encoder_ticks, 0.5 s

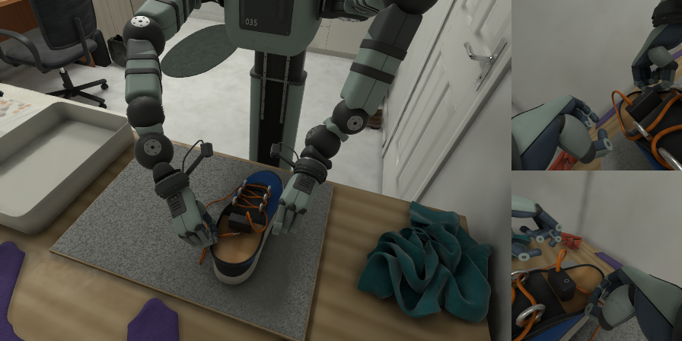R joints 79 6 80 43 22 -15 -58, 659 70 82, -13 55 -83, 92 39 12, 0, tips 15 33 90, 16 43 91, 6 36 62, -8 34 55. L joints 114 18 9 101 -22 50 -31, 631 182 115, 54 -17 -83, -84 0 -55, 7, tips 15 -25 91, 15 -54 92, 5 -36 62, -8 -34 55. Torso joints 741. Base. Camera 939 224 582, -68 -19 -71, -30 95 3
2950,2116,2963,2534,2302,1878,1389,0,15,33,90,16,43,91,6,36,62,-8,34,55,3351,2256,2153,3195,1801,2613,1701,7,15,-25,91,15,-54,92,5,-36,62,-8,-34,55,741,0,0,2048

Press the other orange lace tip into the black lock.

2948,2115,2962,2532,2302,1877,1389,0,15,36,89,17,40,89,6,36,59,-8,34,52,3351,2256,2153,3195,1801,2613,1701,7,15,-25,91,15,-54,92,5,-36,62,-8,-34,55,741,0,0,2048
